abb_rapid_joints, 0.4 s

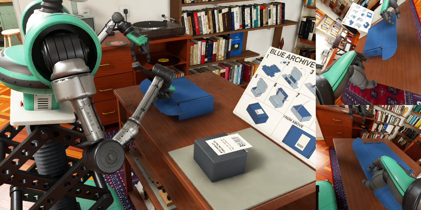R joints 15 25 -17 129 52 -81 0, 395 -48 802, -18 30 -94, 72 69 8, 18, tips 15 23 124, 15 69 125, 6 44 75, -10 40 66, -22 39 59. L joints 23 31 12 123 64 -99 -38, 465 257 881, 15 1 -99, -53 84 -7, 45, tips 15 -6 124, 15 -87 125, 7 -44 74, -10 -40 66, -21 -39 59. Torso joints 181. Base. Camera -4 -962 1298, 37 81 -46, 91 -42 -2
T_ROB_R: MoveAbsJ [14.6,24.7,-16.7,128.8,52.3,-81.3,-0.1], vmax, fine, tool0;
T_ROB_R: g_MoveTo 17.9;
T_ROB_R: Set_thumb [14.9,23.5,124.4];
T_ROB_R: Set_index [15.2,69.0,124.9];
T_ROB_R: Set_middle [6.2,43.8,74.7];
T_ROB_R: Set_ring [-10.3,40.0,65.8];
T_ROB_R: Set_little [-21.7,38.7,59.5];
T_ROB_L: MoveAbsJ [22.6,30.9,12.2,122.6,64.3,-98.6,-38.1], vmax, fine, tool0;
T_ROB_L: g_MoveTo 44.8;
T_ROB_L: Set_thumb [15.1,-5.7,124.2];
T_ROB_L: Set_index [14.8,-87.3,125.3];
T_ROB_L: Set_middle [6.5,-43.7,74.0];
T_ROB_L: Set_ring [-9.6,-40.1,65.7];
T_ROB_L: Set_little [-20.9,-38.9,59.3];
Set_torso [181.3];
Set_base [0.0,0.0,0.0];

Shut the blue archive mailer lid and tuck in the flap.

T_ROB_R: MoveAbsJ [14.7,24.7,-16.7,128.7,52.4,-81.4,-0.1], vmax, fine, tool0;
T_ROB_R: g_MoveTo 19.3;
T_ROB_R: Set_thumb [15.1,23.7,124.8];
T_ROB_R: Set_index [14.0,72.2,125.3];
T_ROB_R: Set_middle [5.7,43.4,74.0];
T_ROB_R: Set_ring [-10.4,40.0,65.6];
T_ROB_R: Set_little [-21.4,38.7,59.5];
T_ROB_L: MoveAbsJ [23.1,29.5,7.7,124.9,61.1,-97.2,-34.6], vmax, fine, tool0;
T_ROB_L: g_MoveTo 44.4;
T_ROB_L: Set_thumb [15.0,-5.8,124.3];
T_ROB_L: Set_index [14.4,-87.4,125.5];
T_ROB_L: Set_middle [6.5,-43.7,73.4];
T_ROB_L: Set_little [-20.6,-39.0,59.5];
Set_base [0.1,0.0,0.0];
